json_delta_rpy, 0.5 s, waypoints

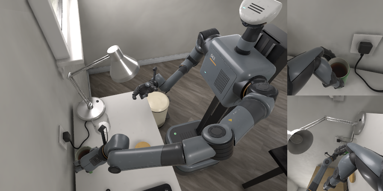R 474 -65 154, 14 85 51, 98 -4 -20, 96, tips 17 -13 122, 29 106 123, 6 107 124, -13 41 66. L 813 170 86, 29 -49 -83, -86 -51 0, 71, tips 16 -3 124, 28 -92 125, 6 -90 124, -14 -43 58. Camera 656 491 856, -19 -60 -78, -96 27 2

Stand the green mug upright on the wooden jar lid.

{"right": {"position": {"x": 1.2, "y": 0.3, "z": -0.5}, "rotation": {"roll": 0.0, "pitch": 0.1, "yaw": 0.0}, "thumb": {"thumb_x": 0.1, "thumb_y": -0.1, "thumb_z": 0.0}, "index": {"index_x": -0.2, "index_y": -0.5, "index_z": 0.3}, "middle": {"middle_x": 0.0, "middle_y": -0.6, "middle_z": 0.1}, "ring": {"ring_x": -0.1, "ring_y": 0.1, "ring_z": -0.1}}, "left": {"position": {"x": -35.3, "y": 3.5, "z": 41.3}, "rotation": {"roll": -0.5, "pitch": -0.1, "yaw": -0.1}, "grip": 0.59, "thumb": {"thumb_x": 1.8, "thumb_y": -31.7, "thumb_z": -3.0}, "index": {"index_x": -1.0, "index_y": 17.0, "index_z": 0.0}, "middle": {"middle_x": 0.0, "middle_y": 12.8, "middle_z": -2.0}, "ring": {"ring_x": 0.0, "ring_y": 0.2, "ring_z": -2.5}}}
